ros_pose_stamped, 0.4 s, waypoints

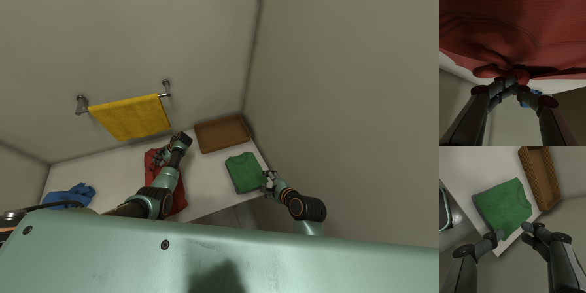R 360 -171 172, 60 25 -76, 80 -8 60, 28, tips 0 -23 145, 12 22 146, -12 22 146. L 457 389 63, -24 73 -64, -95 -31 0, 0, tips 0 4 144, 12 -2 147, -12 -8 147. Base. Head 5 57. Camera 122 6 790, 54 5 -84, 9 -100 0
right_pose: {position: {x: 0.3596, y: -0.1706, z: 0.1725}, orientation: {x: 0.663, y: 0.665, z: 0.318, w: 0.131}}
right_gripper: {position: 0.0280}
right_thumb: {thumb_x: 0.0000, thumb_y: -0.0229, thumb_z: 0.1455}
right_index: {index_x: 0.0115, index_y: 0.0220, index_z: 0.1464}
right_middle: {middle_x: -0.0115, middle_y: 0.0223, middle_z: 0.1461}
left_pose: {position: {x: 0.4572, y: 0.3886, z: 0.0631}, orientation: {x: -0.734, y: 0.532, z: 0.341, w: 0.248}}
left_gripper: {position: 0.0000}
left_thumb: {thumb_x: 0.0000, thumb_y: 0.0037, thumb_z: 0.1443}
left_index: {index_x: 0.0115, index_y: -0.0025, index_z: 0.1467}
left_middle: {middle_x: -0.0115, middle_y: -0.0077, middle_z: 0.1466}
base: {forward: 0.0000, left: 0.0000, turn_left: 0.000}
head: {pan: 0.087, tilt: 0.995}

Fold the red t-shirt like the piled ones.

right_pose: {position: {x: 0.3596, y: -0.1707, z: 0.1724}, orientation: {x: 0.663, y: 0.665, z: 0.318, w: 0.131}}
right_gripper: {position: 0.0284}
right_index: {index_x: 0.0115, index_y: 0.0221, index_z: 0.1463}
right_middle: {middle_x: -0.0115, middle_y: 0.0224, middle_z: 0.1461}
left_pose: {position: {x: 0.4670, y: 0.3659, z: 0.0532}, orientation: {x: -0.733, y: 0.531, z: 0.344, w: 0.251}}
left_thumb: {thumb_x: 0.0000, thumb_y: -0.0230, thumb_z: 0.1257}
left_index: {index_x: 0.0115, index_y: 0.0213, index_z: 0.1318}
left_middle: {middle_x: -0.0115, middle_y: 0.0170, middle_z: 0.1335}
base: {forward: 0.0001, left: -0.0001, turn_left: 0.000}
